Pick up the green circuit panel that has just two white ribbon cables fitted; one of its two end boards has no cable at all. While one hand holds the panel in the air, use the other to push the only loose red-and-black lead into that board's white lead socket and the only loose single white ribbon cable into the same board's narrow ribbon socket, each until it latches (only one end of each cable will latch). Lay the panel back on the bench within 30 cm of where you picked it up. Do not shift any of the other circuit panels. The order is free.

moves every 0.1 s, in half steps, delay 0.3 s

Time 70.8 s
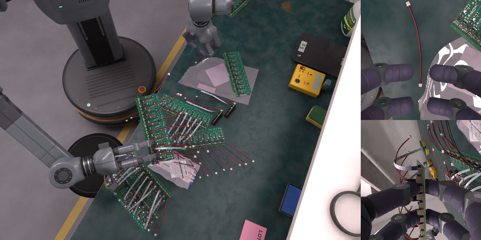C567 R480709312594514531476592531000t522494675i522509675m478510674r478494674e346665365 L526729427510599512572501431017t522518656i522482656m478482656r478517656e533664524

L497516501496500502500t500497499i500502499m500502499r500497499
L497540501493500507500t500493497i500509496m500509496r500491496
L496554502489502509500t500497498i500504498m500504498r500496498
L498558503488502511500t500501501i500499501m500499501r500502501
L498550503492500509500
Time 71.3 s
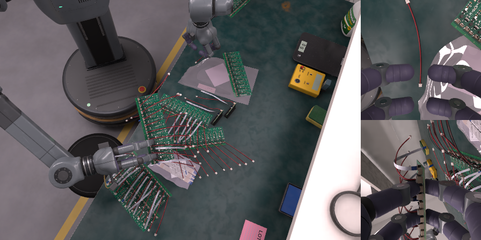C567 R480709312594514531476592531000t522494675i522509675m478510674r478494674e346665365 L525733426508599509572501431011t522515655i522485655m478485655r478514655e532663525

L499538502494500505500
L498528499i500499501r500501501
L498520499497500501500
L499516502
L499514502
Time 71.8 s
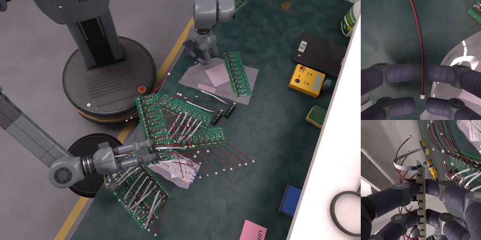C567 R480709312594514531476592531000t522494675i522509675m478510674r478494674e346665365 L524746427502600503572501430012t522516656i522484655m478484655r478516656e530660529

L500510500
hold
hold
hold
Lt500499500i500501500r500499500
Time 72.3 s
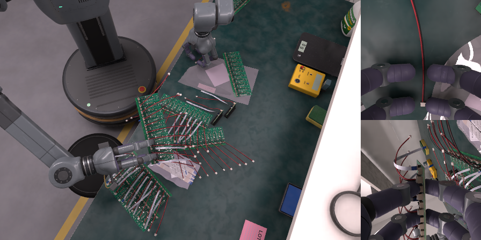C567 R480709312594514531476592531000t522494675i522509675m478510674r478494674e346665364 L524749427502600502572500430012t522516656i522484656m478484655r478516656e530660529

L503500499t500495500i500505500m500504500r500495500
L506500499
Lt500495500i500505500m500505500r500495500
Lt500496500i500505500m500505500r500495500
Li500505500m500504500r500495500
Lt500496500i500505500m500501500r500498500
Lt500496500i500505500m500499500r500500499
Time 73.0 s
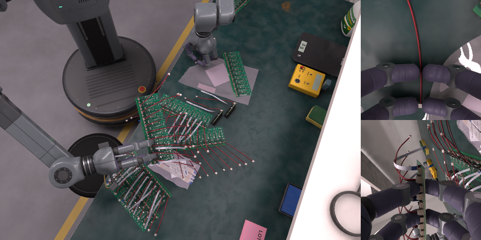C567 R480709312594514531476592531000t522494675i522509675m478510674r478494674e346665365 L525749426502600502572500430000t522509656i522490656m478489656r478510656e530660528

Lt500495499i500506499m500500499r500500499
Lt500495499
Lt500498498i500503498m500502499r500498499
Lt500496497i500506496m500505498r500495498
Lt500495496i500508495m500507497r500493497
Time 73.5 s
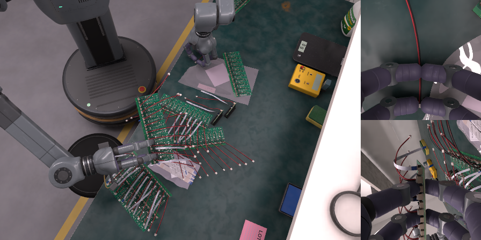C567 R480709312594514531476592531000t522494675i522509675m478510674r478494674e346665365 L525749426502600502572500430000t522507658i522492657m478489656r478510656e530660528

L500496500
L500490500
L500486500r500493496
L500484500
L500482500
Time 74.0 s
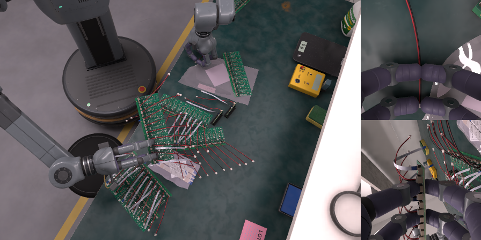C567 R480709312594514531476592531000t522494675i522509675m478510674r478494674e346665365 L525748426502600502572500430000t522507657i522493657m478489656r478509657e530660529

L500478500504502498500
L498468499506506495500t500497498i500505497m500504498r500496498
L497456498510510490500t500498498i500504498
L497452498512512486500
L497452498512512486500t500498498
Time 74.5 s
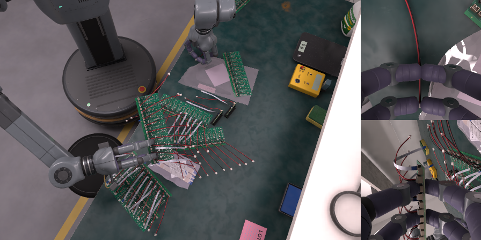C567 R480709312594514531476592531000t522494675i522509675m478510674r478494674e346665365 L525742426504600504570500429000t522507657i522492657m478489656r478509657e530660528

L498466499508508491500t500498498i500503497
hold
L500498500503500499500t500498498
Lt500499498i500503498
Ri500445452m500448459r500550459
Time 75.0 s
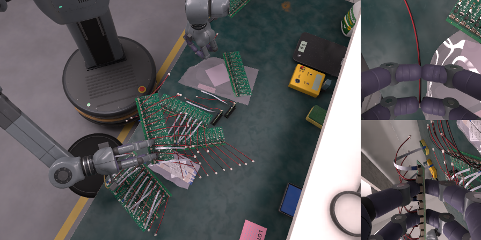C567 R480709312594514531476592531000t522494675i522509675m478510674r478494674e346665364 L525732426513599511564500423000t522508656i522492656m478489656r478509657e533663524

Lt500499499
hold
Li500502499
L498502499
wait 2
L496488488501516498500
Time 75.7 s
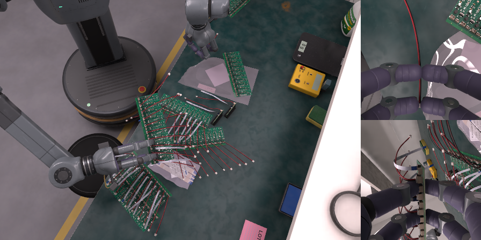C567 R480709312594514531476592531000t522494675i522509675m478510674r478494674e346665365 L525732426513598512564501423000t522508656i522492656m478489656r478509657e533664523

L494474477499532497500
L492470473499538497500
L494470474501538498500
L495470472501536498500t500499499
L495470472501536496500
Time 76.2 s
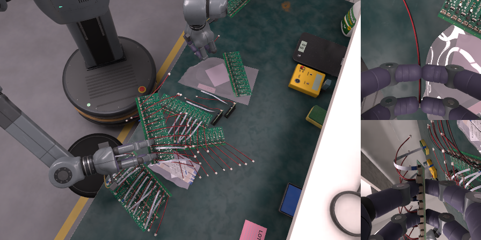C567 R480709312594514531476592531000t522494675i522509675m478510674r478494674e346665365 L524729423516598509552500414000t522508656i522492656m478489656r478509657e535666520

L494470474501536496500
L492470473499536497500
L494470474499536497500
L494472474502538497500
L494472474501538496500
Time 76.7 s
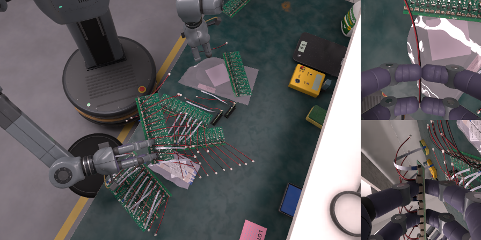C567 R480709312594514531476592531000t522494675i522509675m478510674r478494674e346665365 L523721415521598504518500402000t522509656i522492656m478489656r478509657e537670513

L494472474499536497500
L491472477498536496500
L490476483496536495500
L487480487492534494500
L485482487492534494500
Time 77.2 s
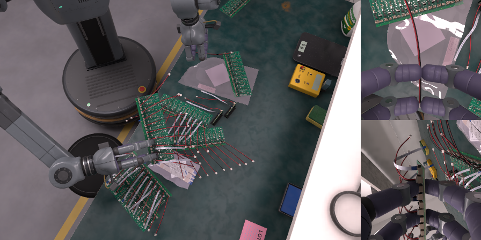C567 R480709312594514531476592531000t522494675i522509675m478510674r478494674e346665365 L521713407524597496482500402000t522509656i522492656m478489656r478509657e539673507

L486482488492536494500
L486482488492536494500
L485482490492534494500
L483482489492536494500
L486482488492536494500
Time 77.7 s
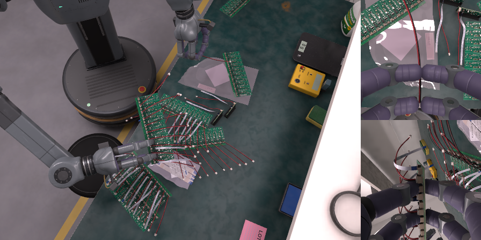C567 R480709312594514531476592531000t522494675i522509675m478510674r478494674e346665364 L518707403525595481450496414000t522509656i522492656m478489656r478509657e538670512

L486482488492534494500
L486484488492534494500
L487482487491536496500e490494532
L488482489491536496500e487492530
L488482489490536493500
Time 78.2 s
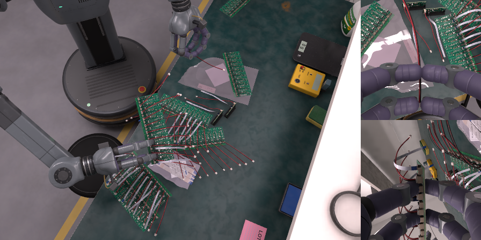C567 R480709312594514531476592531000t522494675i522509675m478510674r478494674e346665364 L513702399522591466423495436000t522509656i522492656m478489656r478509657e535666518

L486484488492536494500
L486482488492536494500
L487482487492534494500
L487482487492534494500
L487484487491536496500
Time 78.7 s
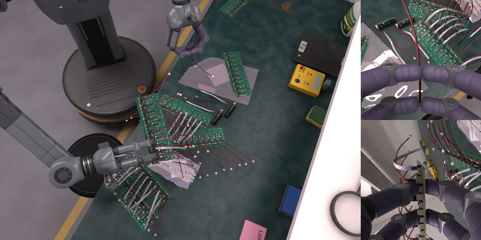C567 R480709312594514531476592531000t522494675i522509675m478510674r478494674e346665365 L510697395512587453406495467000t522509656i522492656m478489656r478509657e532664525

L485484487491536496500
L481482485491534503500
L476484481490532510500
L473484476488530514500
L466484475488528518500
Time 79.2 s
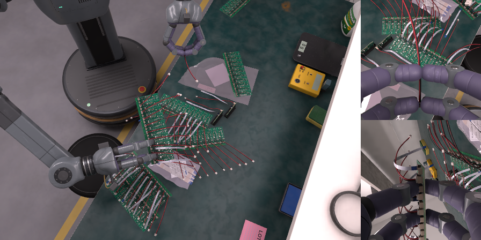C567 R480709312594514531476592531000t522494675i522509675m478510674r478494674e346665365 L505692391498583444400498500000t522509656i522492656m478489656r478509657e531663528

L466484475488528521500
L465484474488530521500
L465484474488530518500
L466486475488530518500
L466486475488530521500
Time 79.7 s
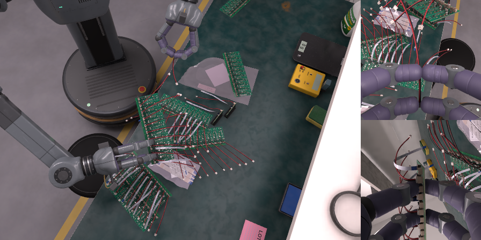C567 R480709312594514531476592531000t522494675i522509675m478510674r478494674e346665365 L496688384469574440406485529000t522509656i522492656m478489656r478509657e533666524

L465486474488530521500
L465486474489530519500
L465484474489528519500
L463484472488528521500
L463486472488530521500
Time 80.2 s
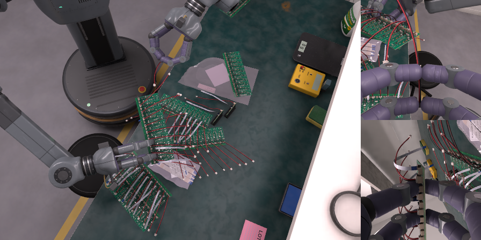C567 R480709312594514531476592531000t522494675i522509675m478510674r478494674e345665365 L485683377440559446423473557000t522509656i522492656m478489656r478509657e537671513

L466486472489530519500
L464486471488528518500
L463486472488528518500e503528432
L463486472489528519500e500526430
L470490470489524519500
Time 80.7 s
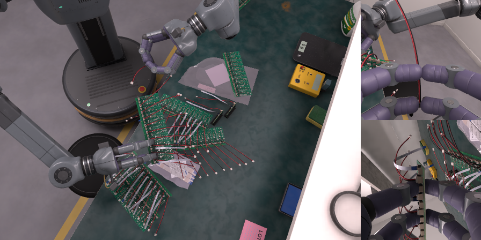C567 R480709312594514531476592531000t522494675i522509675m478510674r478494674e345665365 L475678369417540462448468579000t522509656i522492656m478489656r478509657e540679495

L478498465491518516500
L489510459494510513500
L500518454495502511500
L506522453498498511500
L508524452499496509500
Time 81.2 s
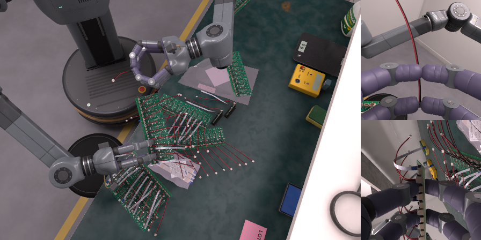C567 R480709312594514531476592531000t522494675i522509675m478510674r478494674e345665365 L466675361405523479472470591000t522509656i522492656m478489656r478509657e539687477

L508526452497496508500
L506522456497496508500
L504512473
L501502491
L500498500500498500500
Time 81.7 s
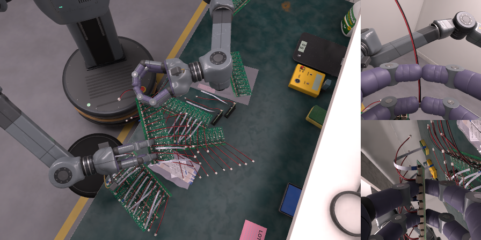C567 R480709312594514531476592531000t522494675i522509675m478510674r478494674e345665365 L468682348404513477474470592000t522509656i522492656m478489656r478509657e536693467

hold
hold
L501506503499498502500
L501512506497498505500
L502516508495498507500e503504517
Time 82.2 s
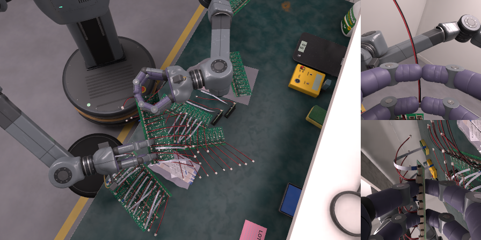C567 R480709312594514531476592531000t522494675i522509675m478510674r478494674e346665365 L468683345404512476473470592000t522509656i522492656m478489656r478509657e536694466

L500514507497498505500
L501510503
hold
hold
hold
